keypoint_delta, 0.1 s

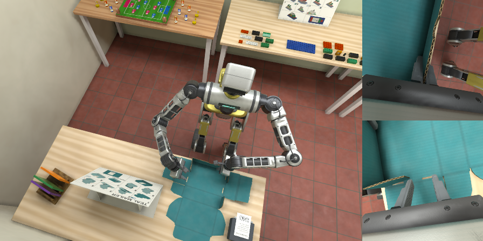R -5 1359 289, 47 86 -20, -29 -6 -95, 40. L 199 1390 336, -33 94 9, 30 1 95, 3. Base. Camera 2188, -2 90 43, 100 2 0

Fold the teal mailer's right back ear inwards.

R454505492488500465501497507 L500501499498499498501499506 B500500500
